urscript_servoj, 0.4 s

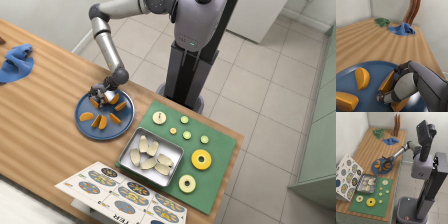R joints 39 64 112 118 -159 -94 172, 460 -278 31, 61 3 -79, -20 -96 -19, 42, tips 13 2 104, 12 76 105, 5 36 62, -8 34 55. Torso joints 829. Base. Camera 800 160 1016, -42 -11 -90, -44 89 10
servoj([0.6822, 1.1103, 1.9597, 2.0594, -2.7793, -1.6437, 3.0106])
rq_move(121)
set_thumb([0.013, 0.002, 0.104])
set_index([0.012, 0.076, 0.105])
set_middle([0.005, 0.036, 0.062])
set_ring([-0.008, 0.034, 0.055])
set_torso([0.829])
set_base([0.000, 0.000, 0.0000])

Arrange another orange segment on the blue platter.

rq_move(180)
set_thumb([0.013, 0.006, 0.105])
set_index([0.013, 0.070, 0.106])
set_middle([0.005, 0.037, 0.062])
set_base([0.000, 0.000, 0.0002])
